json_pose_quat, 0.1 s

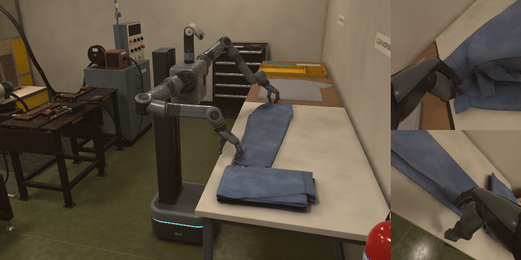R 372 -459 852, -14 -3 -99, 99 -2 -14, 68, tips 17 5 124, 27 89 125, 6 89 125, -16 89 121. L 547 490 841, 1 0 -100, -100 2 -1, 6, tips 17 -35 124, 24 -58 125, 6 -58 125, -14 -58 121. Base. Camera 600 -1950 1590, -24 90 -37, 97 25 -2
{"right": {"position": [0.372, -0.459, 0.852], "rotation": [0.041, -0.712, -0.699, 0.060], "gripper": 0.068, "thumb": [0.017, 0.005, 0.124], "index": [0.027, 0.089, 0.125], "middle": [0.006, 0.089, 0.125], "ring": [-0.016, 0.089, 0.121]}, "left": {"position": [0.547, 0.490, 0.841], "rotation": [0.002, -0.701, 0.714, -0.003], "gripper": 0.006, "thumb": [0.017, -0.035, 0.124], "index": [0.024, -0.058, 0.125], "middle": [0.006, -0.058, 0.125], "ring": [-0.014, -0.058, 0.121]}, "base": [0.000, 0.000, 0.000]}

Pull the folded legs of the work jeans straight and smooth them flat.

{"right": {"position": [0.366, -0.459, 0.852], "rotation": [0.042, -0.711, -0.699, 0.060], "gripper": 0.067, "thumb": [0.017, 0.006, 0.124]}, "left": {"position": [0.546, 0.497, 0.841], "rotation": [0.002, -0.701, 0.713, -0.003], "gripper": 0.007, "thumb": [0.016, -0.035, 0.124], "middle": [0.006, -0.058, 0.124], "ring": [-0.014, -0.059, 0.121]}}
